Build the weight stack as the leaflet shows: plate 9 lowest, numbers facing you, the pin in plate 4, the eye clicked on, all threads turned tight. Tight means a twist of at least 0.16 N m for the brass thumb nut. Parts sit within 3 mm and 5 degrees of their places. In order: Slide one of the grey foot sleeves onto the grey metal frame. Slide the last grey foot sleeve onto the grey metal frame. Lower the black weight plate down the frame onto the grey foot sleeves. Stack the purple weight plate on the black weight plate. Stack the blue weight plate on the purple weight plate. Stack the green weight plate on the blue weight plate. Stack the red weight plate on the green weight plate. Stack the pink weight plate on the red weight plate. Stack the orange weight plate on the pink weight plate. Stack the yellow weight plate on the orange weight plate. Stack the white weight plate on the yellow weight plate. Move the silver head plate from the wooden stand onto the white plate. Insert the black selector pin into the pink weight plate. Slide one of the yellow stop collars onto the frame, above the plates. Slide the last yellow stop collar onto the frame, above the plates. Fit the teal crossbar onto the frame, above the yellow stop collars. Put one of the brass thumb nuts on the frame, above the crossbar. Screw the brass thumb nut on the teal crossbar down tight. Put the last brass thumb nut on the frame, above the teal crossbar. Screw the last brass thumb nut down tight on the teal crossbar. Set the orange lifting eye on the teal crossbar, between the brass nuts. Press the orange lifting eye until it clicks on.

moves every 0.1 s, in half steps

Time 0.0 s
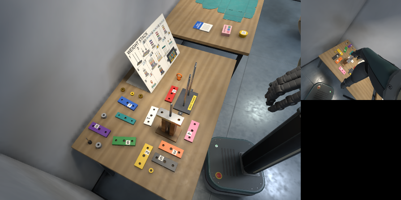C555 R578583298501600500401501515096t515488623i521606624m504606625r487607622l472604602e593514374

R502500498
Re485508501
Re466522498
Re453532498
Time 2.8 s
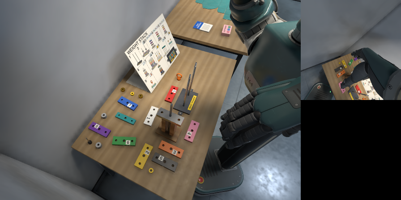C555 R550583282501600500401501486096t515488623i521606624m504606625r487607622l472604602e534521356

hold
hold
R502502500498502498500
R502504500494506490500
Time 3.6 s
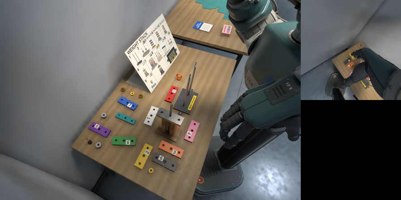C555 R552586282526595482404527504096t515488623i521606624m504606625r487607622l472604602e530522362

R504508501470550440500e464520560
R502500498467560429500e464526568
R497490495466570421500e462532578
R487478493467582411500e463540584
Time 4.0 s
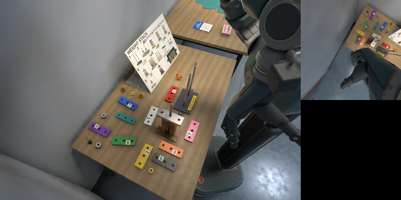C555 R552584280552562441443576531096t515488623i521606624m504606625r487607622l472604602e522528377

R472468490469590401500e467546591
R448460493473598392500e473552594
R423456497477604384500e476560597
R396458508478606376500e484566599
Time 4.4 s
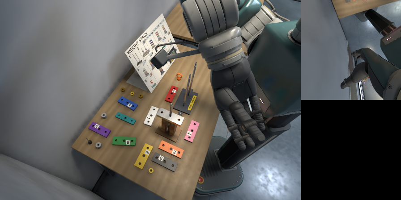C555 R537573277519512403542588519096t515488623i521606624m504606625r487607622l472604602e516538397

R370470522480608370500e494570601
R350488540481606365500e503572599
R337512560479602362500
R335538580479600364500
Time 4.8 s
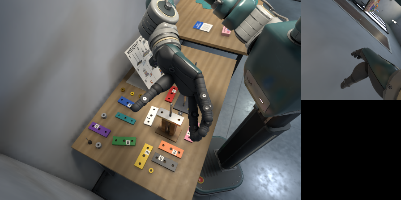C555 R500573289451516414587508452096t515488623i521606624m504606625r487607622l472604602e517553418

R343562600478596368500
R362584615474592375500
R384602624473588383500
R409612625474582394500
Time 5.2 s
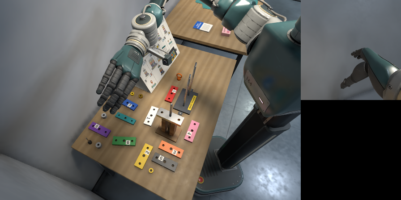C555 R471594316439561449511442419096t515488623i521606624m504606625r487607622l472604602e524567435

R434612621476576407500e542542552
R459608612479568420500e541530544
R478596598482560433500e537524535
R492580580485550446500
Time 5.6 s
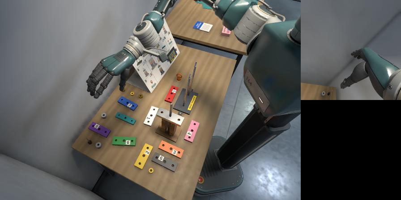C555 R463618341461584463440446441096t515488623i521606624m504606625r487607622l472604602e532575445

R501562562491538459500
R503542540494524472500
R504520519497512487500
R503506505
